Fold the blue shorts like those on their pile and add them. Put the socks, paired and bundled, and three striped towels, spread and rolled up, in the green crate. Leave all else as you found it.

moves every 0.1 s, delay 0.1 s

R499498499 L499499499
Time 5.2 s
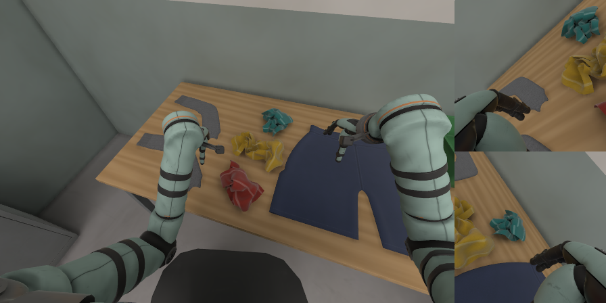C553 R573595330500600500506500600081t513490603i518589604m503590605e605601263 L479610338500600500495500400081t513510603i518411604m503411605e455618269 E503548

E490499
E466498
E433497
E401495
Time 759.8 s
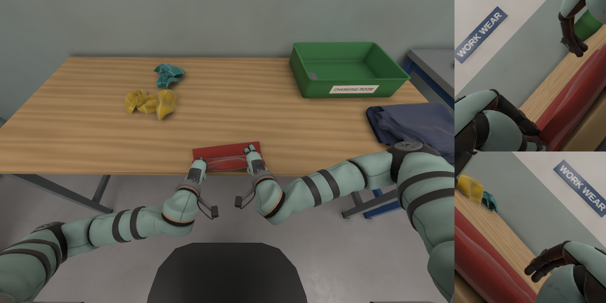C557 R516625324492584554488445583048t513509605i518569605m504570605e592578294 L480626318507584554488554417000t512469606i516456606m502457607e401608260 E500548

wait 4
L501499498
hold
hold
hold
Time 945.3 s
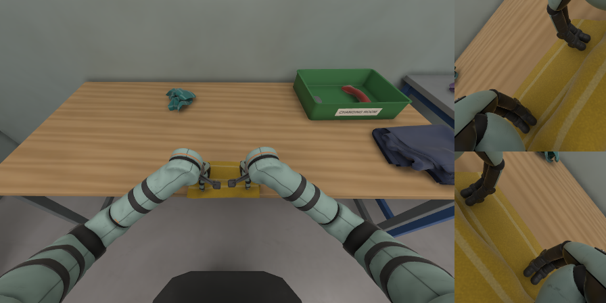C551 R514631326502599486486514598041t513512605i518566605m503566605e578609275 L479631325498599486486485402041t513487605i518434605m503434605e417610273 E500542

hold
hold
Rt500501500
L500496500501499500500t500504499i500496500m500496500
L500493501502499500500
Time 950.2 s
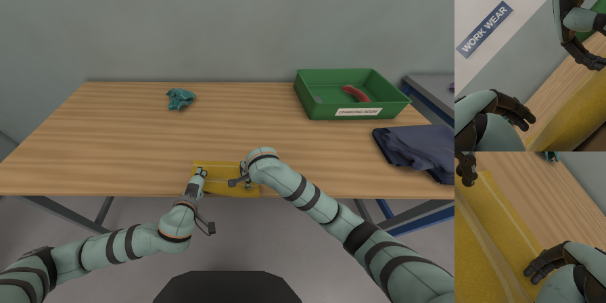C551 R514631326502599486486514598040t513513605i518566605m503566605e578609275 L478628322507584554489554417046t513490604i518432605m503432605e400609260 E500542

L500500497t500495500i500505500m500505500
L500500497t500496500i500505500m500505500
L500501497
L500501497t500497500i500504500m500504500
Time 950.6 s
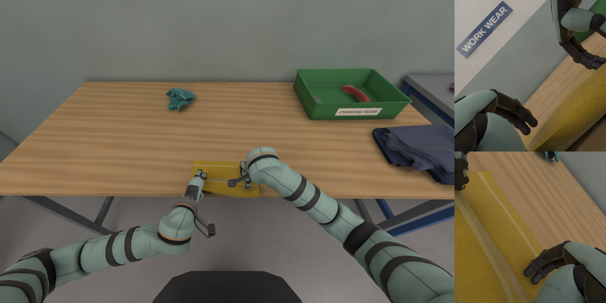C551 R514631326502599486486514598040t513513605i518566605m503566605e578609275 L478628321507584554489554417034t513484604i518438605m503438605e400610259 E500542

L500500497t500497500i500504500m500504500e498497502
L500500497t500496500i500504500m500504500e497497502
L500500497t500496500i500504500m500504500e498499500
L500500497t500496500i500504500m500504500e498501499
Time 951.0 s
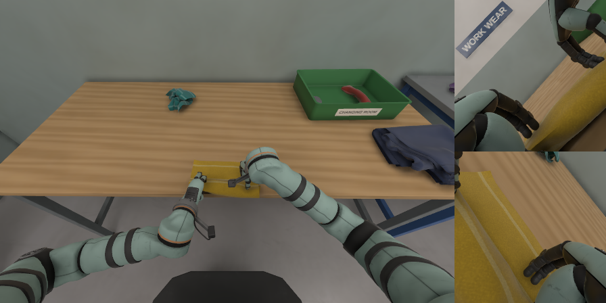C551 R514631327502599486486514598040t513513605i518566605m503566605e578609275 L478629320507584554489554417026t513481604i518442605m503442605e399609259 E500542

L500500497t500496500i500504500m500504500
L500500497t500496500i500504500m500504500
L500500496t500496500i500504500m500504500
L499501496t500496500i500504500m500505500
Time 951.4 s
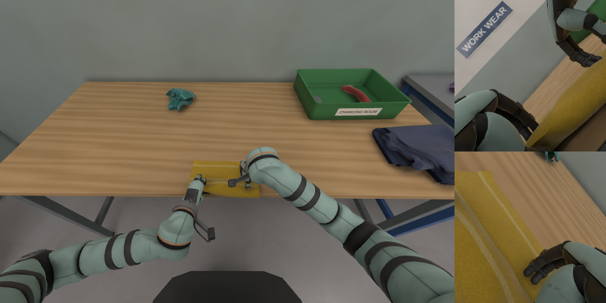C551 R514631326502599486486514598040t513513605i518566605m503566605e578609275 L478630319507584554489554417017t513476604i518447605m503447605e399610258 E500542

L499501497500501500500t500496500i500504500m500505500
L500500497t500496500i500504500m500505500
Lt500495500i500504500m500505500
Lt500495500i500505500m500505500
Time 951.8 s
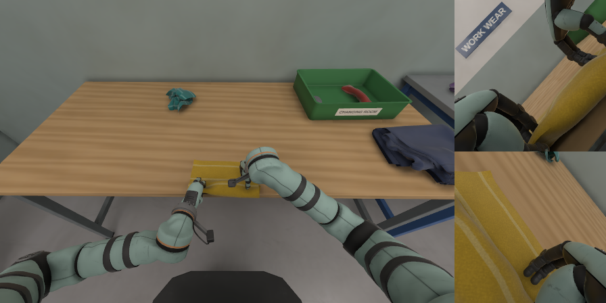C551 R514631326502599486486514598040t513513605i518566605m503566605e578609275 L478631318508584554488554417008t513472605i518451605m503453605e399609257 E500542

Lt500495500i500505500m500505500
Lt500495500i500506500m500505500
Lt499494499i500507499m500506499
Lt499493499i500508498m500506499
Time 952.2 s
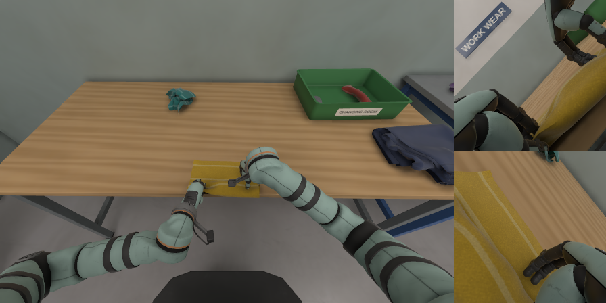C551 R514631326502599486486514598040t513513605i518566605m503566605e578609275 L478630318508584554488554417003t513470605i518453606m503456606e399609257 E500542

Lt500493498i500506498m501504498
Lt501486496i499509497m501506497
R500498500501500500500t500497500i500503500m500503500 Lt501479493i498512495m501508496
R499495500502500500500t500495500i500504500m500504500 Lt501478492i498513495m501509496
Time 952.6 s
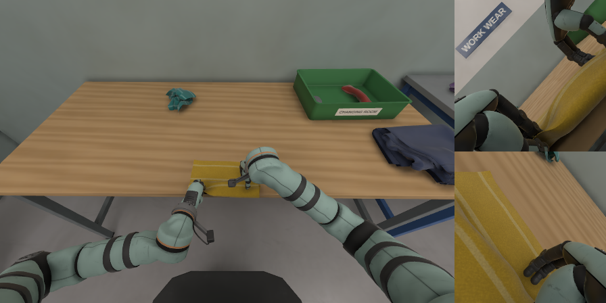C551 R514631326502599486486514598040t513513605i518566605m503566605e578609275 L478630318508584554488554417001t513470606i518457606m503457607e399609257 E500542

R499490501502500500500t500495500
R498485501504500500500t500497500 Lt502479492
R497483500506500500500t500499500
R498486497510500501500
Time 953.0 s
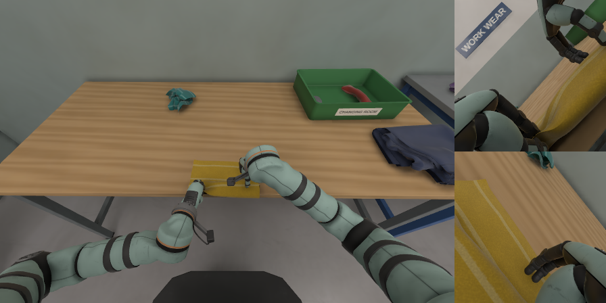C551 R513626327502600491486509599048t513509605i518569605m503570605e577609276 L478630318508584554488554417000t512470606i516457606m504457607e399609257 E500542

R500489492513500502500
R501493486515500502500
R501496481515500502500
R500498479514500502500
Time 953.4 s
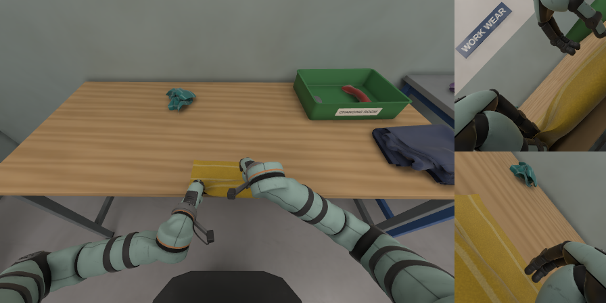C551 R513623324499599511486489598049t513509605i518570605m503570605e580610272 L478630318508584554488554417000t512470606i516457606m504457607e399609257 E500542

R501498479514500502500
R501499481515500502500
R501501485515500502500e516498489
R500508488514500502500e516497492
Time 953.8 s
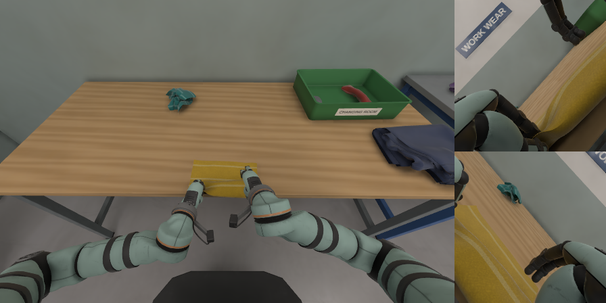C551 R513622316496594533487467593049t513509605i518570605m503570605e586613264 L478630318508584554488554417000t512470606i516457606m504457607e399609257 E500542

R500514491513500502500
R501517494511499502500
R501517496509500501500
R500513497506500501500
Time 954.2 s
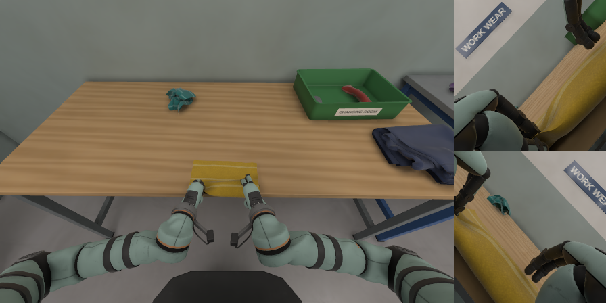C551 R513628314493586550488450585049t513509605i518570605m503570605e592612260 L478630318508584554488554417000t512470606i516457606m504457607e399609257 E500542

R500509498504500501500
hold
hold
hold
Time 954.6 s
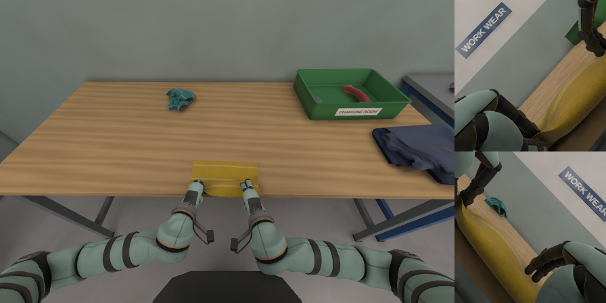C551 R513632313493584554488445583049t513509605i518570605m503570605e593612258 L478630318508584554488554417000t512470606i516457606m504457607e399609257 E500542

hold
hold
R500499500
hold
R500499500
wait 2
R500499502
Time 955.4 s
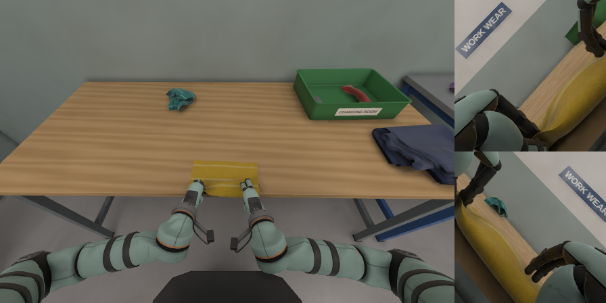C551 R513632314493584554488445583049t513509605i518570605m503570605e593612259 L478630318508584554488554417000t512470606i516457606m504457607e399609257 E500542

R500499505
R501498506
R501498506e501495508
R500498506
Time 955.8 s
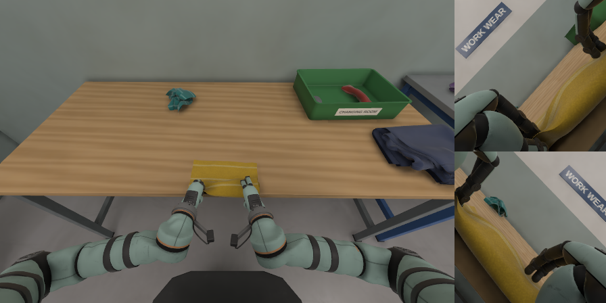C551 R513632316493584554488445583049t513509605i518570605m503570605e593612260 L478630318508584554488554417000t512470606i516457606m504457607e399609257 E500542

R500498506
R500497505
R500496504
R500494502
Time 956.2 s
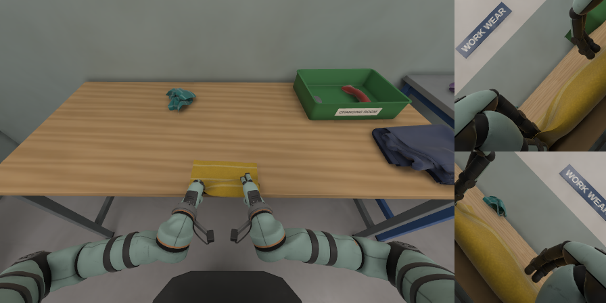C551 R513632319493584554488445583049t513509605i518570605m503570605e593610262 L478630318508584554488554417000t512470606i516457606m504457607e399609257 E500542

R500492501
R500492502
R500493502
R500494503
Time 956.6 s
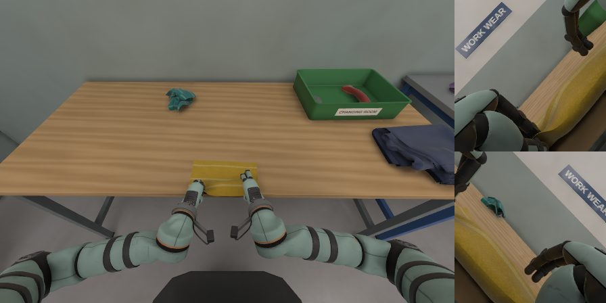C551 R513629320493584554488445583049t513509605i518570605m503570605e593610263 L478630318508584554488554417000t512470606i516457606m504457607e399609257 E500542

R500494504
R500496503
hold
hold
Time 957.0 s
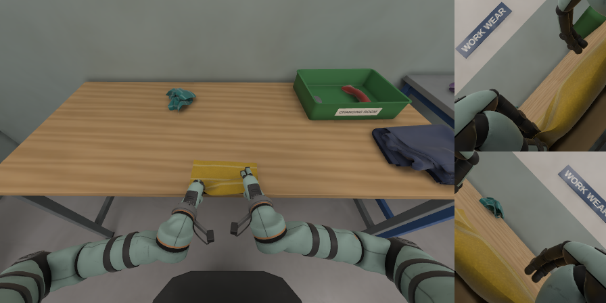C551 R513628322493584554488445583049t513509605i518570605m503570605e593609264 L478630318508584554488554417000t512470606i516457606m504457607e399609257 E500542

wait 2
R500500498t500503500i500497500m500497500
R500500497t500505500i500495500m500495500
R500500497t500505500i500495500
R501500497t500505500i500495500m500495500
